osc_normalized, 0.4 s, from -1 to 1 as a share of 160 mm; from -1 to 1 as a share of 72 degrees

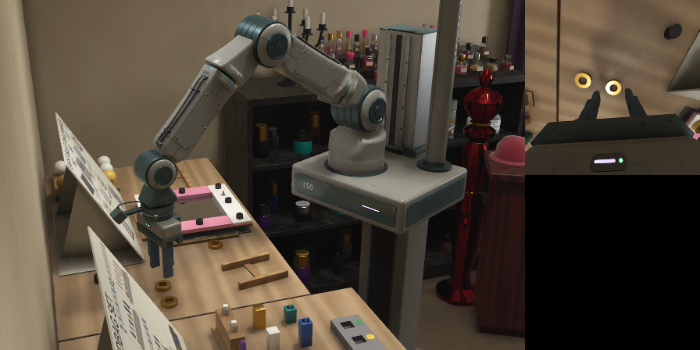R 645 -69 55, 0 0 -100, -12 -99 0, 45. Base. Camera 1373 959 760, -66 -65 -37, -70 71 0

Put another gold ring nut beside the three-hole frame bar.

[-0.001, -0.001, -0.037, 0.000, 0.002, 0.005, 0.17, 0.000, 0.000, 0.000]
